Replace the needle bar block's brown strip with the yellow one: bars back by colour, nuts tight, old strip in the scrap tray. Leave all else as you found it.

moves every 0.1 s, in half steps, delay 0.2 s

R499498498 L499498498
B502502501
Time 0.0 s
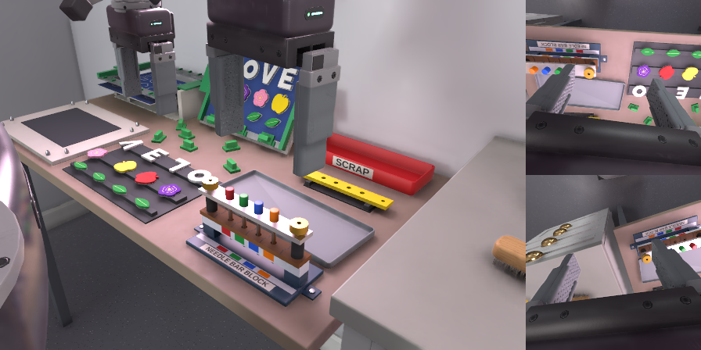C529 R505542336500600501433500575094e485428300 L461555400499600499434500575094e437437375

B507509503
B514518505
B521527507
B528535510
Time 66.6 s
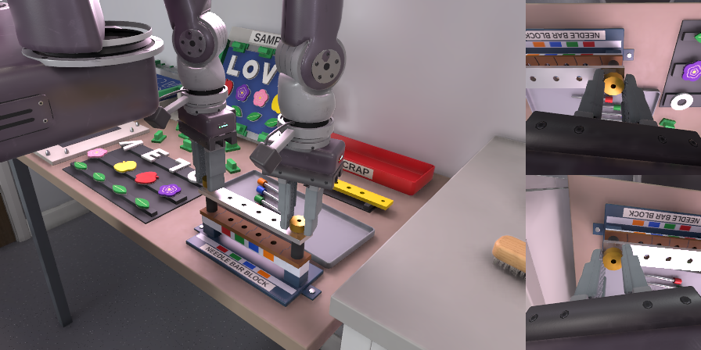C529 R517590373500600500402500519024e508463371 L481590403500600500422500563025e456468408

R497498503502382499500 L497498503500382500500
R496498501502382499500 L497498503500382500500
R496498501503382501500e515498501 L496498501499380498500
R494498502503382501500 L496498501498380501500
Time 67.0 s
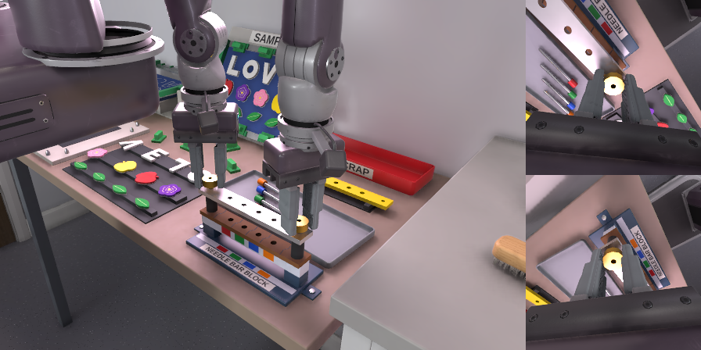C529 R517590373500600500416500446024e508463371 L481590403500600500400500491025e456468408

R494498502502384499500 L496498501498382501500
R494496502500410500500 L496496501500408500500
R496492501501456502500 L494492502500456500500
R496490499 L494490502
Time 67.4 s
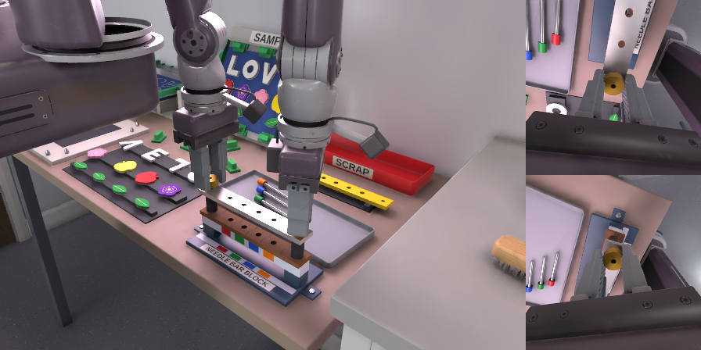C529 R517590374500600500490500400024e508463371 L481590403500600500445500417025e456468408

hold
L494490502500500500500
hold
hold
R496498499500500500500 L496498499
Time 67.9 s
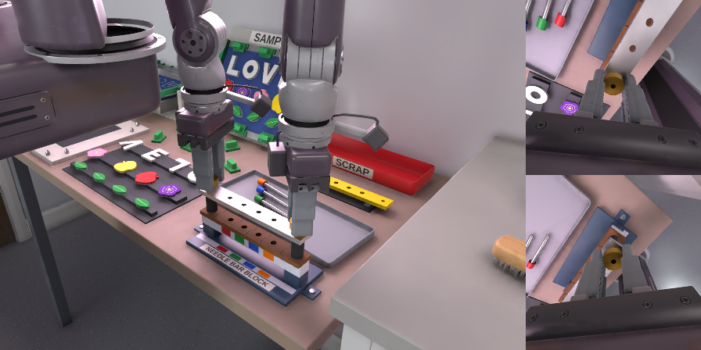C529 R517590374500600500510500401024e508463371 L481590403500600500463500407025e456467408

hold
hold
hold
R497498499 L498498501500500500500
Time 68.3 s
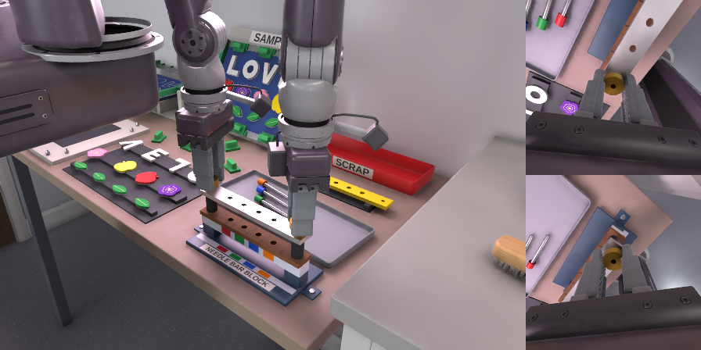C529 R517590374500600500510500401024e509463371 L481590403500600500463500407025e456467407

hold
hold
hold
R498498501
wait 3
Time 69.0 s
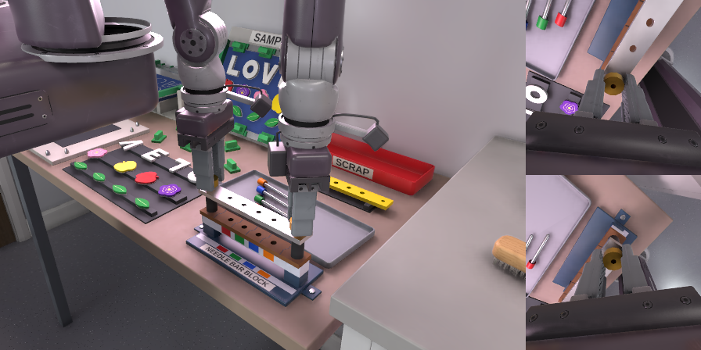C529 R517590374500600500510500401024e509463371 L481590403500600500463500407025e457468408

R498498501500500500512 L498498501500500500510
hold
hold
hold
R497498499500506500500 L497498499500506500500
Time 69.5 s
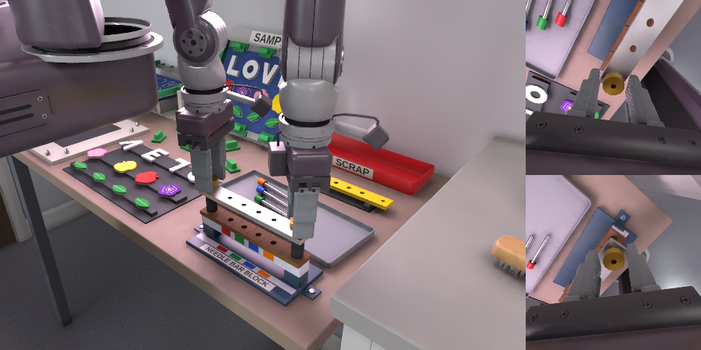C529 R518590374500600500510500401036e509463371 L481590403500600500463500407035e457468408

R496496499499546498500 L496496499500546500500
R494492500499592498500 L494492502500592500500
R494492500500616500500 L494494502502616499500
R498496501500618500500 L498498501502620499500
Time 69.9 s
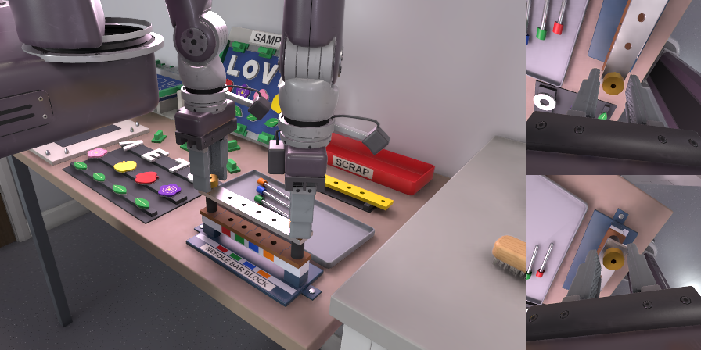C529 R517589374500600500486500401036e509463371 L481590403500600500442500418035e456467407

R498500501500620500500 L500500500500620500500
R498502501500618500500 L498500501500618500500
R497500499498618501500 L496500501500620500500
R497500499497618499500 L497500499500620500500
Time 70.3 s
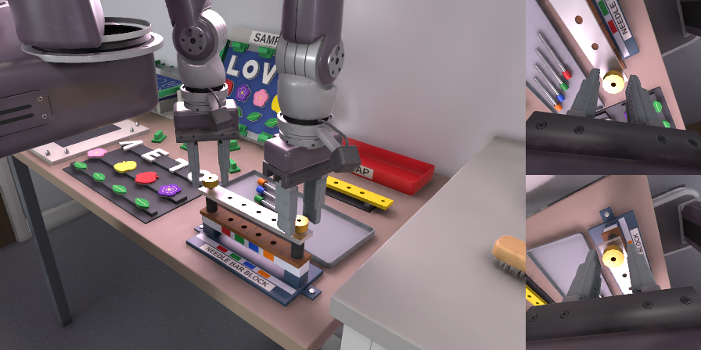C529 R517589374500600501409500459036e509463371 L481590403500600500400500505035e456467408

R496500501499618498500 L497500499502620499500
R496500501500618500500 L497500499502620499500
R497500499500618500500 L498500501500620500500
R497500499500612500500 L498500501500614500500
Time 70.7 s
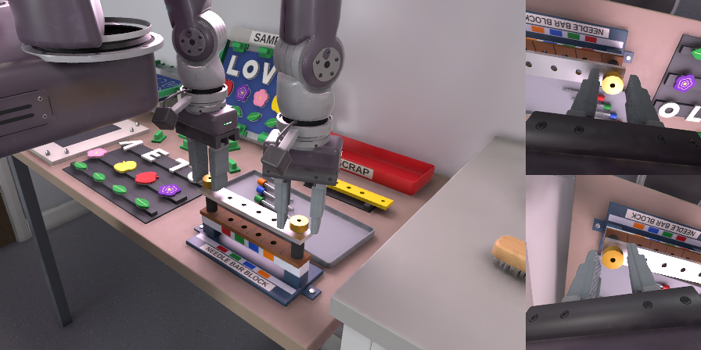C529 R517589374500600500407500535036e507463371 L481590403500600500433499574035e456467407

R498500501500574500500 L498500501500574500500
R498498501500526500464 L498498501500528500464
hold
hold
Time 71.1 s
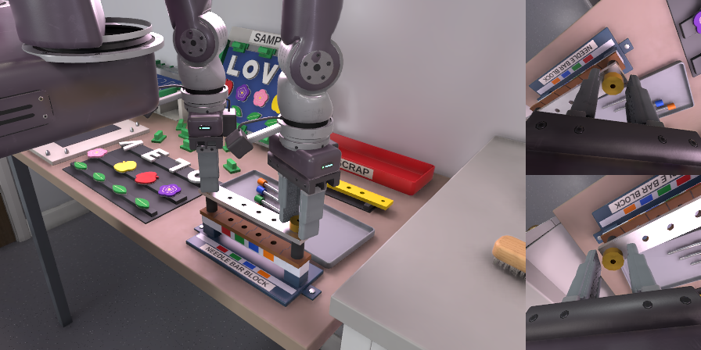C529 R517590374500600500448500586035e508463371 L481590403500600500493500600035e457468408

hold
R496498501500494500500 L496498501500494500500
R496498501500456500500 L496498501500454500500
R496496501500408500500 L496498501500408500500
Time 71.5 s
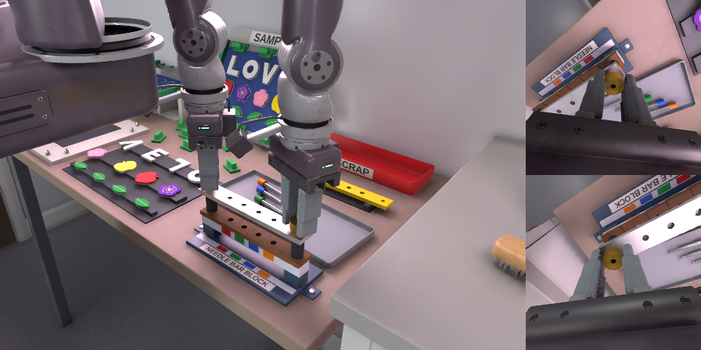C529 R517590374500600500448500585026e508463371 L481590403499600500493500600024e457468408

R498496501500384500500 L496498501500386500500
R497498499500380500500 L498498501500380500500
R498498501500382500500 L498498501500380500500
R496498501500380500500e497500499 L496498501499380498500
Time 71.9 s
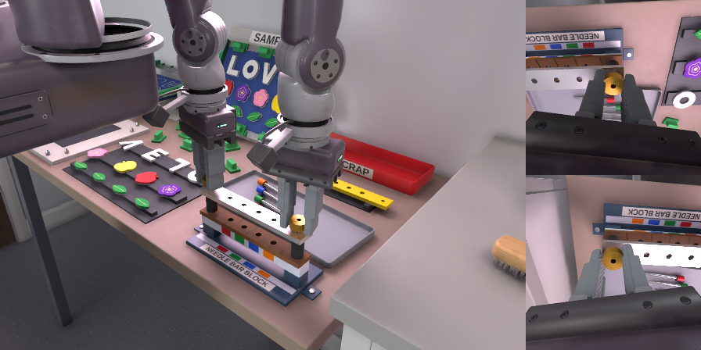C529 R517590374500600500406500534026e508463371 L481590403500600500433500574024e457467408

R496498501502380499500e499500498 L496498501499380498500
R496498501502382499500e504500499 L496498501498380501500
R496498501500382500500e504500501 L496498501498380501500
R496498501500380500500e502500499 L496498501500380500500
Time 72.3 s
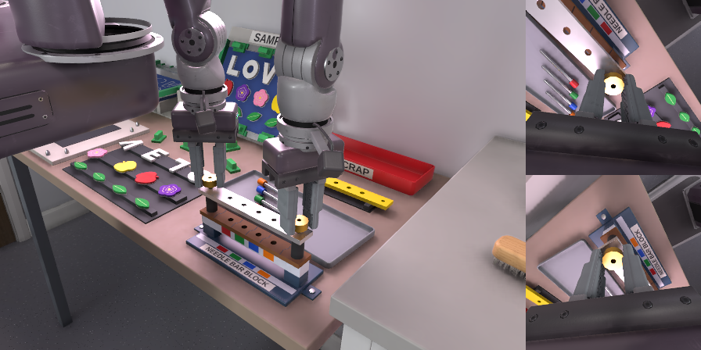C529 R517590374500600500415500448026e508463371 L481590403500600500400500494024e457467407

R496496501500382500500e503500497 L496498501500380500500
R496496501502390499500e503500497 L496498501500386500500
R496494501502426499500e456506482 L496496501500426500500e501500497
R496492501 L496492501500472500500
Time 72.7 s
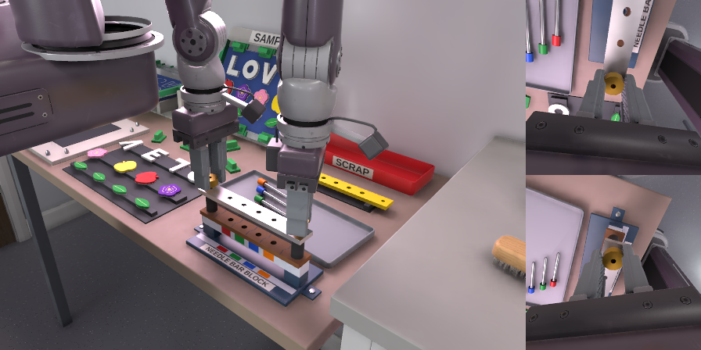C529 R517590374500600500487500401026e508463371 L481590403500600500442500418024e457467408

R496492501499496504500e522492503
Re520496502
Re504500499
R497498499e501500497 L496498501500500500500
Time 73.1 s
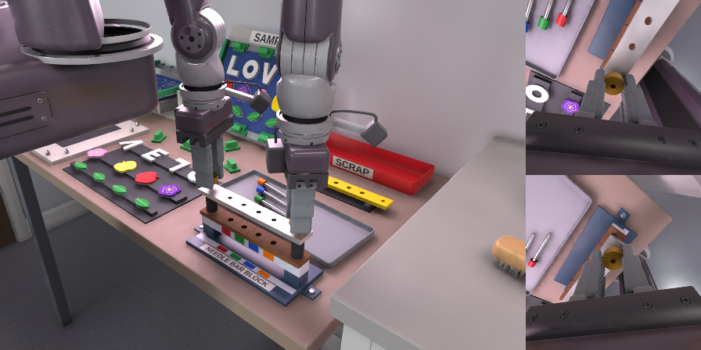C529 R517589374500600500510500400026e508462371 L481589403500600500462500407024e457466408

Re449510482
hold
hold
L499500498
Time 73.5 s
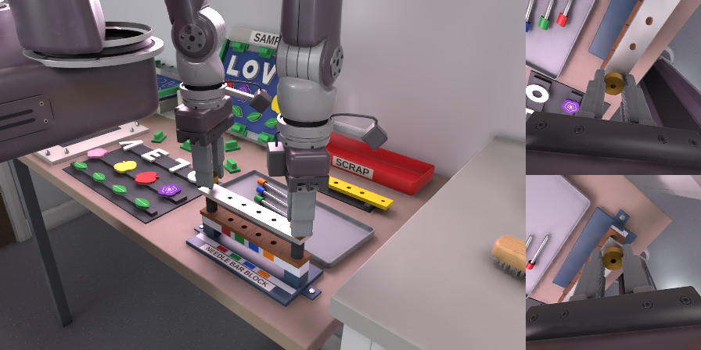C529 R517590374501600499510499400026e508463371 L481589403501600499462499407024e456466408

L497500497
hold
hold
hold
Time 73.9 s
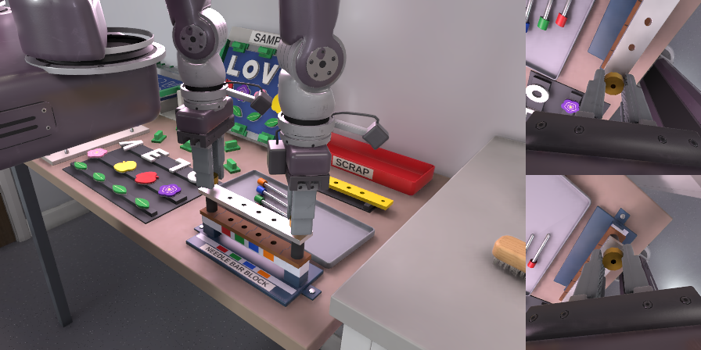C529 R517588374500600500509500400026e502463369 L481589403500600500462500407024e456467408

hold
R498498501
R496496501
hold
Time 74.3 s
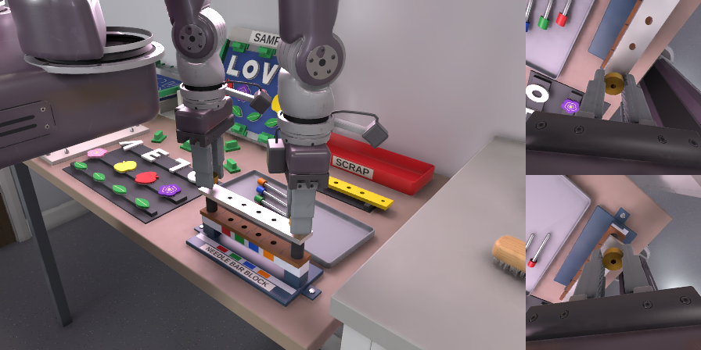C529 R517589374500600500509500400026e502463369 L481589403500600500462500407024e456467408

hold
hold
R498490501500508500500 L496480501
R498480501500522500500 L499462504
R498474501500544500500 L507462521
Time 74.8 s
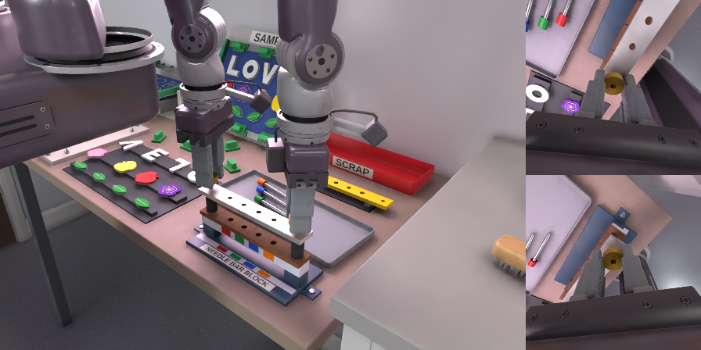C529 R517588374500600500509500400026e502462369 L481589403500600500462500407024e455465408

R496474501500566500500 L515476543
R502476512500580500500 L524496570
R510480528498580501500e495488516 L533510588
R522496564498552501500 L535520596
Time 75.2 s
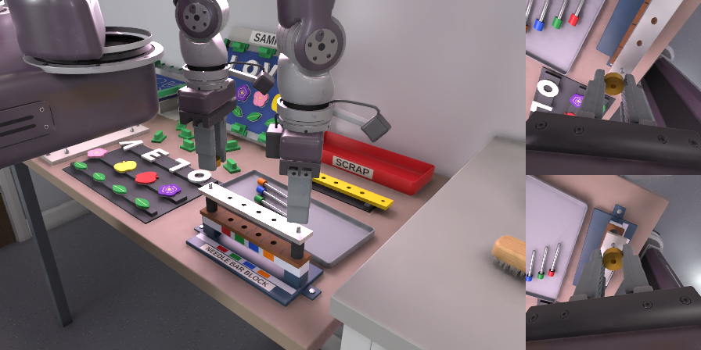C529 R517583374500600501470501405026e500458369 L484582410500600499462499407024e455462415

R533516595 L533532590
R536538604 L527554571
R532556593502500499500 L517574549
R519580561 L507586525
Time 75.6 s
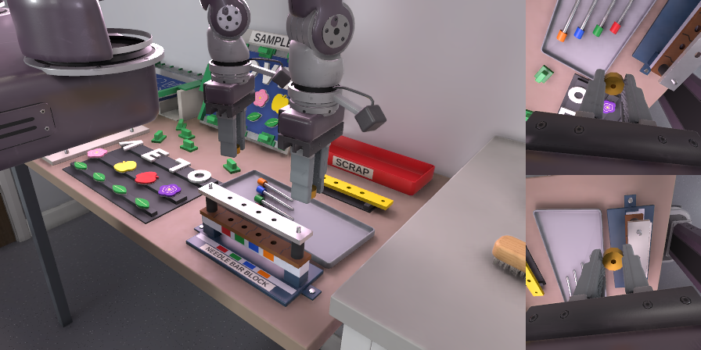C529 R523584389499600499442499418026e503463380 L491588429499600499462499407024e460471427

R508596529 L500584506
R501592508 L497570499
R496576501 L497554497
R496556499 L497540499
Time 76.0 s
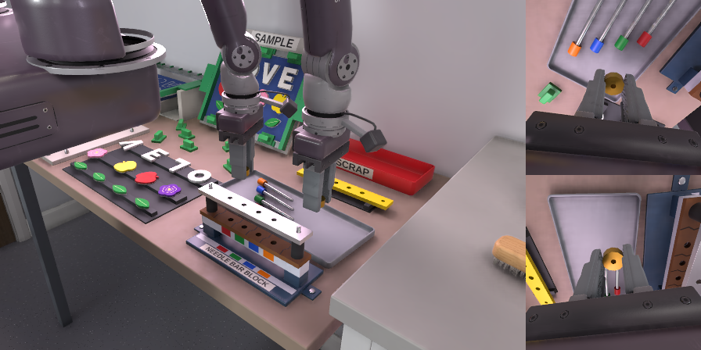C529 R527603401499600499442499418026e510481389 L493606434499600499462499407024e464487430

R496540499 L497530499
R497520499 L497516499
hold
hold
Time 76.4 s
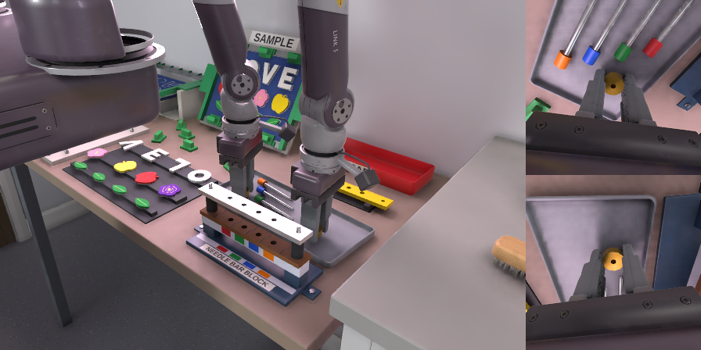C529 R527613401500600500442500418026e511489390 L493614433500600500462499407024e465493430

hold
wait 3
R497496499
hold
hold
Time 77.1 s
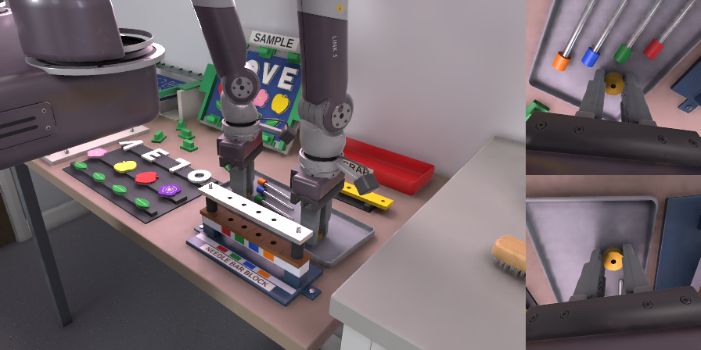C529 R527614401500600500442500418026e511490390 L493615433500600500462500407024e465493430

hold
R498498501500500500512 L498500501500500500514
hold
hold
hold
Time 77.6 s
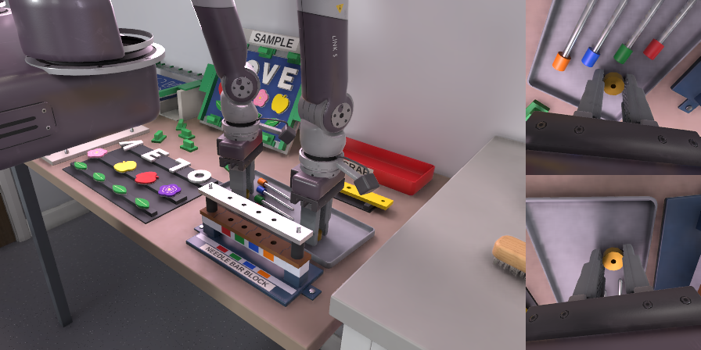C529 R527614401500600500442500418038e511489390 L493615433500600500462500407038e465494430

hold
hold
L497498499
hold
L497498499
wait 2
R497482499 L496478499
R497462499 L496454499
R498436501 L497422499
